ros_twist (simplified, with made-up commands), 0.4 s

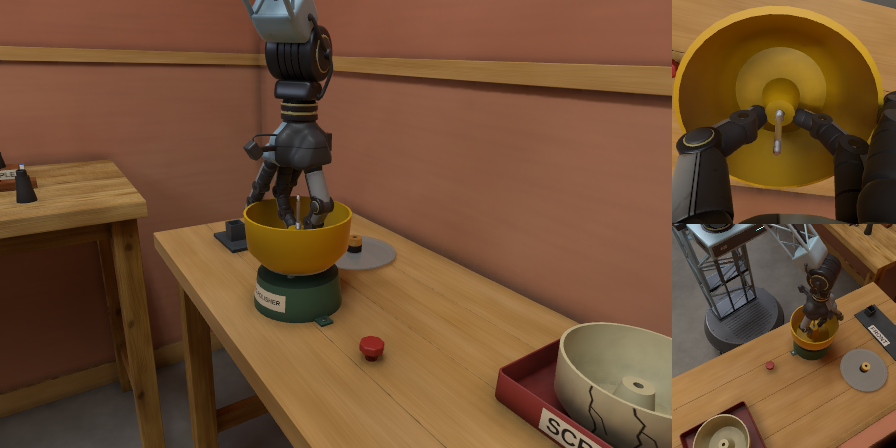R 706 5 147, 0 0 -100, 6 100 0, 26, tips 0 -31 176, 30 113 167, 0 19 177, -30 104 172. Camera 225 -576 420, 66 67 -34, 72 -69 3

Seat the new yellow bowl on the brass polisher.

twist: {linear: {x: 0.000, y: 0.000, z: 0.000}, angular: {x: 0.00, y: 0.00, z: 0.00}}
gripper: {position: 0.028}
thumb: {thumb_x: 0.000, thumb_y: -0.073, thumb_z: 0.027}
index: {index_x: 0.000, index_y: 0.013, index_z: -0.009}
middle: {middle_x: 0.000, middle_y: 0.070, middle_z: 0.030}
ring: {ring_x: 0.000, ring_y: 0.012, ring_z: -0.007}
